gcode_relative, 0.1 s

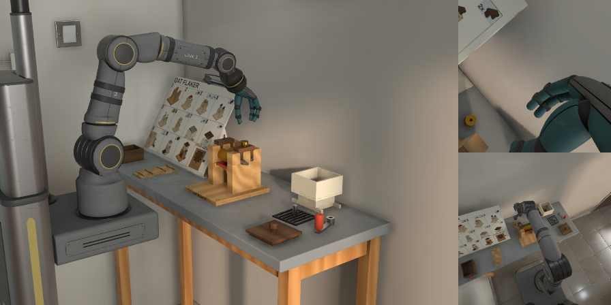R 542 15 203, 0 0 -100, 99 13 0, 40, tips 12 13 104, 20 66 105, 5 66 105. Base. Camera -492 -1412 610, 54 79 -28, 83 -56 -1

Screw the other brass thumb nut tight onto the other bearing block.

G91 G1 X2.4 Y2.3 Z0.2 A0.0 B0.1 C4.1 S40.8
